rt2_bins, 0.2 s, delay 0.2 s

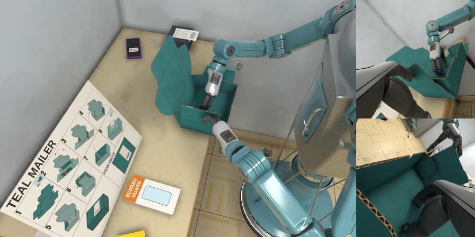R 500 -72 799, 27 3 -96, -2 100 3, 50, tips 15 14 124, 21 79 126, 4 79 125. L 437 143 878, 34 -39 -86, -60 61 -51, 96, tips 15 12 123, 21 -106 124, 4 -106 125. Base. Camera 427 672 1630, 15 -60 -79, -97 -25 0

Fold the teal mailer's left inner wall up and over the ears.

0 128 128 128 128 128 128 164 125 132 128 128 123 128 128 124 128 129 132 125 126 124 121 0 128 128 128 128 128 128 128 128 128 128 128 128
